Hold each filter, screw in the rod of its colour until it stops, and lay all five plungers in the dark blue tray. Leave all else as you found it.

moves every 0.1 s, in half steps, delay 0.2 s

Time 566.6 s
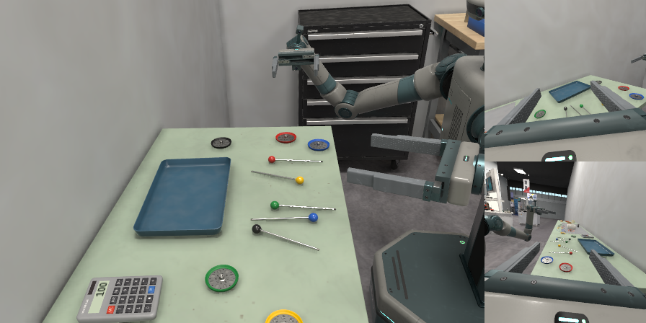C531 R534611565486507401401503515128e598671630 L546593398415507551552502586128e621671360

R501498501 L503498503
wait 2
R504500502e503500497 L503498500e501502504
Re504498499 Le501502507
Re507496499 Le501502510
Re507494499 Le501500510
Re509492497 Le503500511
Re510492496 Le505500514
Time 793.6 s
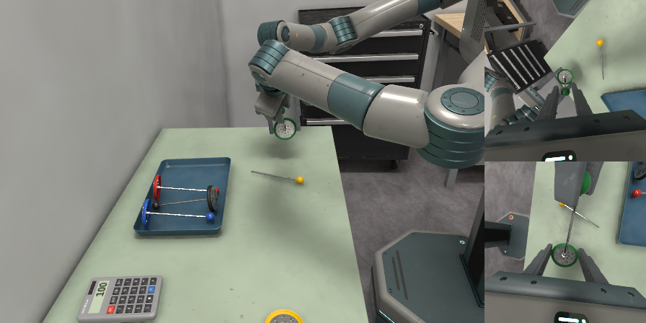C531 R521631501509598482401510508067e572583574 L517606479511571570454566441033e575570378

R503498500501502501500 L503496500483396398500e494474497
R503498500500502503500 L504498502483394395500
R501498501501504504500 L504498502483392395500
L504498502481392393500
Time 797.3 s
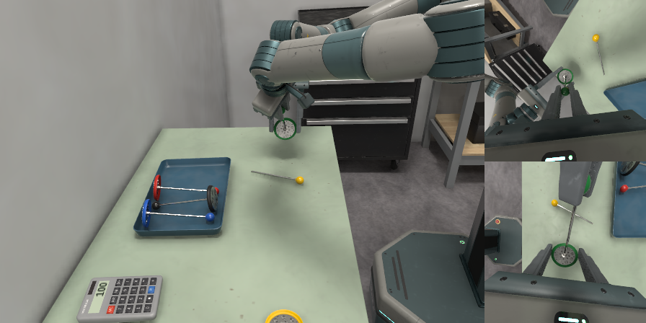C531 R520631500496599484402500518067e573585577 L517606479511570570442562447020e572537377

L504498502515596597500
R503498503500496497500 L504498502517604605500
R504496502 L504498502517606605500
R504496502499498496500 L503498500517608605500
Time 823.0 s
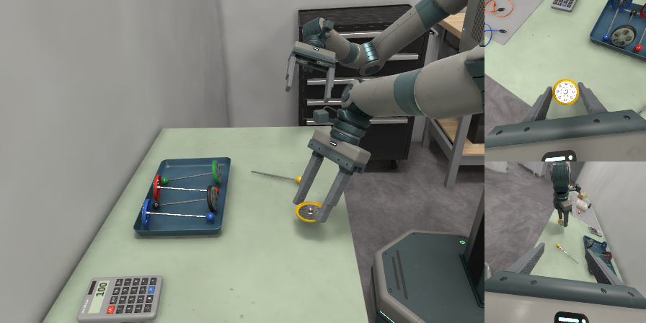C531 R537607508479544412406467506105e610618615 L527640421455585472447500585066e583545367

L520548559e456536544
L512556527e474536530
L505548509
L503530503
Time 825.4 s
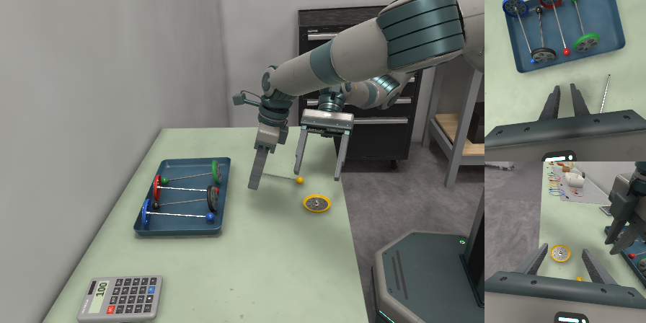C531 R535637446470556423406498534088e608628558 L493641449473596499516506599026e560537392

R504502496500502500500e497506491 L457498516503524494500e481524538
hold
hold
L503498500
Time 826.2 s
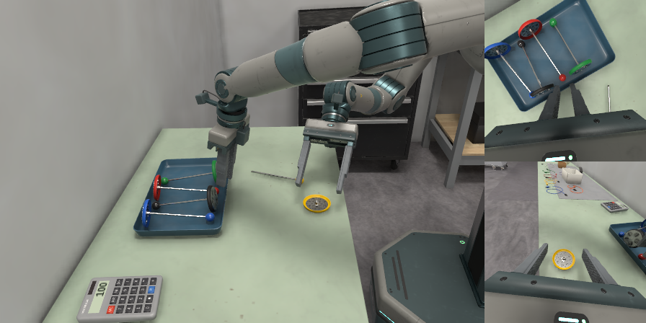C531 R535640440469557424408500538088e609629552 L477640454482598509541500591026e554541402

R499524496e491494505
R497540491e487490512
R495546491e487490510
R497540494e493496504
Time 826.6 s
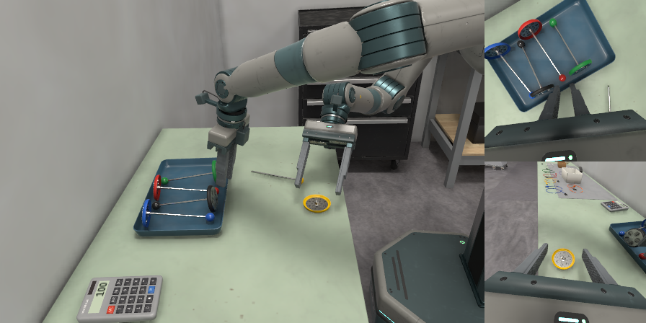C531 R535642440469557424408500538088e609629552 L477640454482598508541500591026e554541402

R500530497
hold
R503506500500502500460
R503500503500502500460
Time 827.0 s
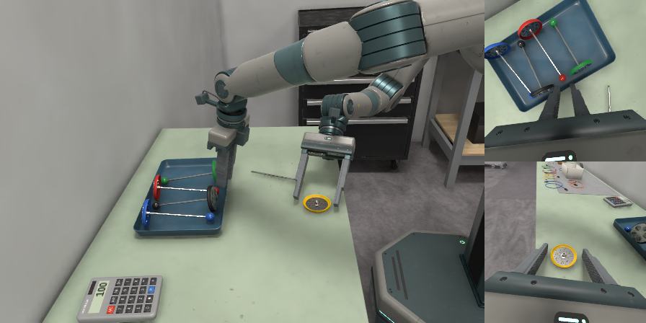C531 R534649438469557424408500538088e608628554 L477641454482598508541500591026e554541402

R503498503500500500460
R503498503500500500490
R501498501500500500490
R501498501500500500490
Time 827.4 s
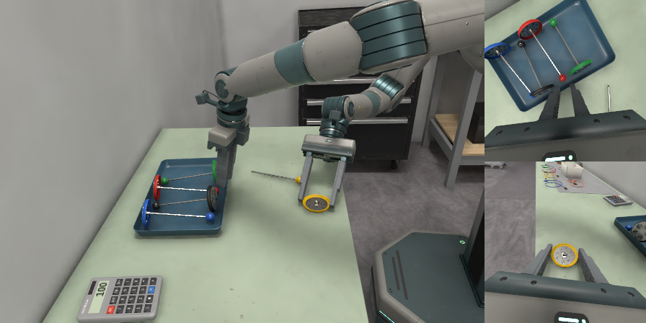C531 R534650438468557424408500539066e609629554 L477640454482598508541500591026e554541402

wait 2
R503494500 L504498502
R503480500 L517498509
R503458503 L533498518500502500500
R504432518500500503500 L560498534500504500500
R506416541501500504500 L585498549500506500500
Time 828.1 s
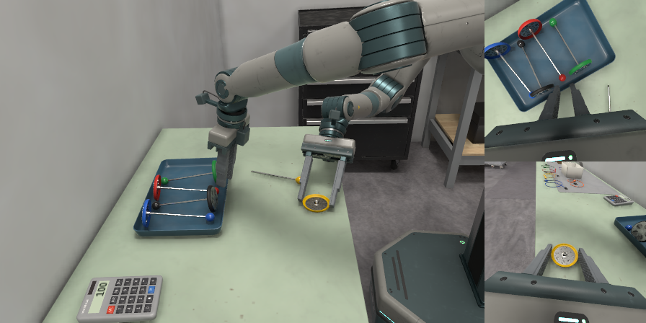C531 R534650438469557424408500539066e608628554 L478641454482598508541500591026e554541402

R508424581501500507500 L603500559500506500500
R508440613501500510500 L609500562500506500500
R509456635501500513500 L610500564500506500500e504488493
R511464642501498513500 L607502561500506500500e501486499
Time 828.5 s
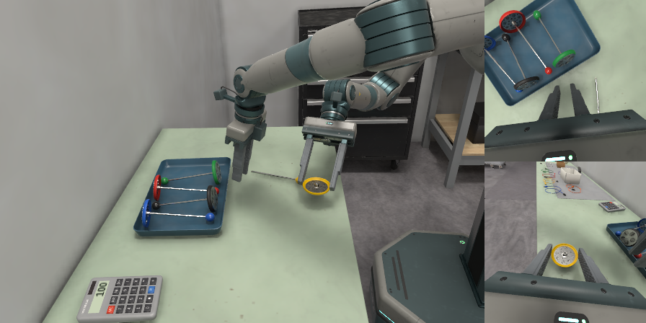C531 R534638444467557425408498539066e606627558 L490641461482598509543500590026e556539399

R510466645504498513500 L588500549
R512468646504498513500 L564500536501504499500
R512466646504500513500 L536498521
R512468646502500514500 L518498510
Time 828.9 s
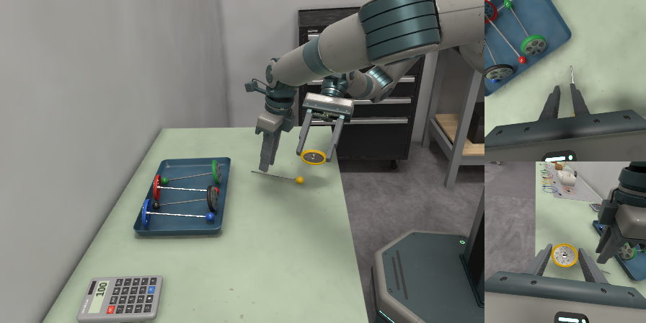C531 R535631467463556425408491539066e608629578 L507641471481598509546501589026e557537398

R510468645501500513500
R511468639503498511500e539482617 L504498502
R510472615501498510500e534480594
R508480584503500509500
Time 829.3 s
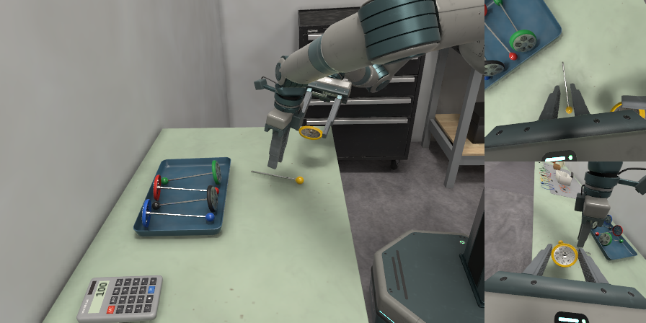C531 R537626491459554427409483539066e613628600 L511641473482598510547500588026e557536398

R506488547
R504494521
hold
hold
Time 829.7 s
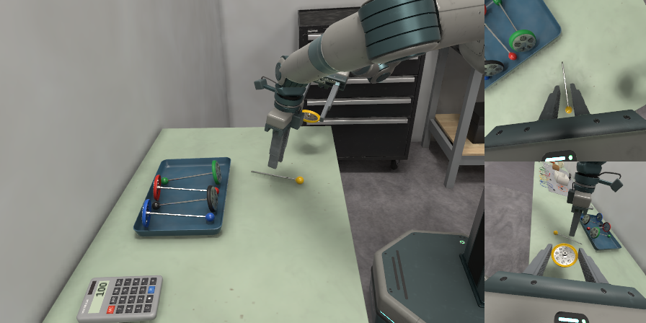C531 R538623507456553427410478538066e618625613 L511641473482598510547500588026e557536398

hold
L503512503
L501528504
L500546506
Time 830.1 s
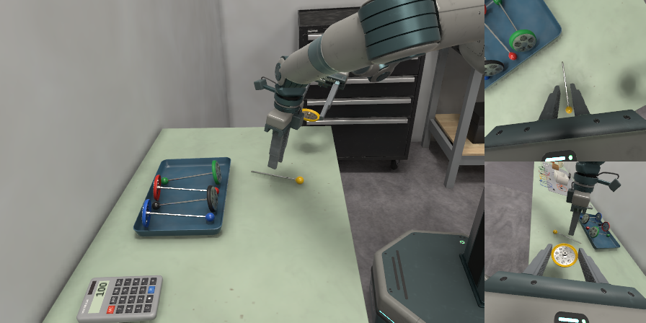C531 R538622508456553427410478538066e619625614 L511641473482598510547500588026e557536398

L498554504499498501500
L500548503
L501534501
L501518501500500500500
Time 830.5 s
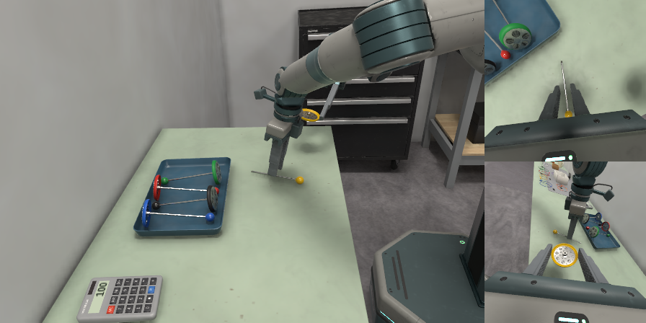C531 R538622508456553427410478538066e619625614 L511649474482598510547500588026e555541400

hold
hold
hold
L503500500500500500474
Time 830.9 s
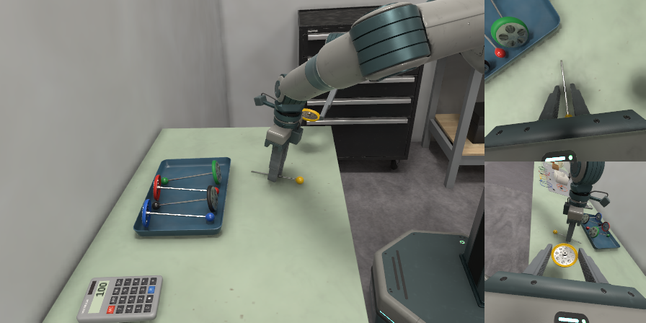C531 R538622508456553427410478538066e619625613 L511652474482598509546500589026e555543401

hold
hold
hold
hold
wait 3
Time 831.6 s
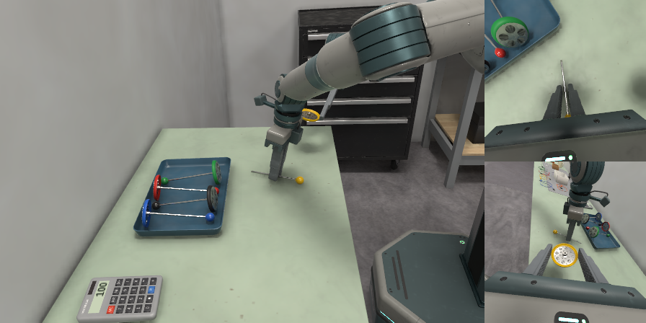C531 R538622508456553427410478538066e619625614 L511652474482598510547500588004e555543401

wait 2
R499502490501500501500 L501480501
R496506476504498504500e493504490 L503456500e502474496
R493510452507498507500e478508457 L507422504508492500500e513460476
R490514438510498510500e473510443 L517402509520480498500e527458455
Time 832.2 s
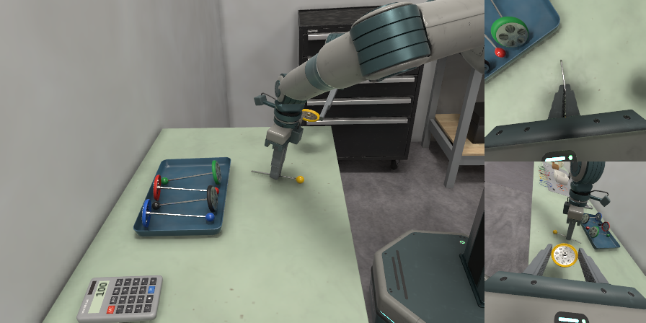C531 R538623507456553428410477538066e618625613 L511651474482598510546500589004e555543401

R492512439510500510500 L531406515538462491500e546478426
R493510452508500509500 L542418521554448484500e559502411
R498504472 L549432525564438478500e567516406
R499502487 L552436528569434471500
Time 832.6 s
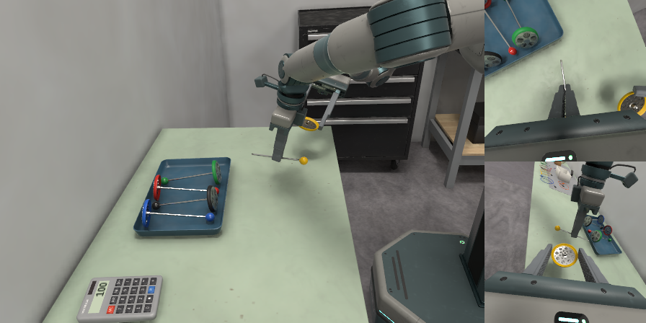C531 R536625498454554430411471536066e615626605 L514637475482596520534487593004e559537394

L553436530570436464500
L553434530570440458500
L554434528569444454500
L555434525569448448500
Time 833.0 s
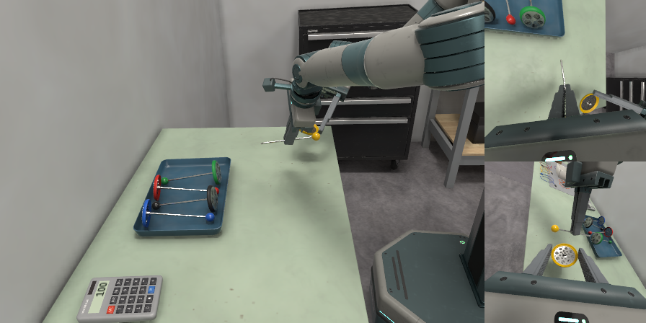C531 R535626495453554430412469535066e614627602 L522626480484585550493449586004e571540378

L555432525567452442500
L553430524567456437500
R503498503 L553430524565462432500
L555430523565468430500
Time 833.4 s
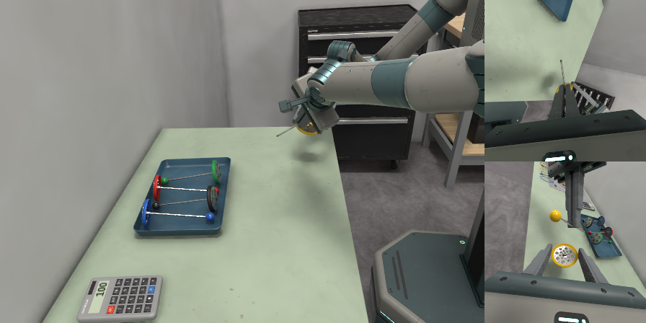C531 R535626495453554430412469535066e614627602 L531615484488564576452430552004e583546367

L555428523564474428500
L553430521563480427500
L543446528554488435500
L532470536544494445500
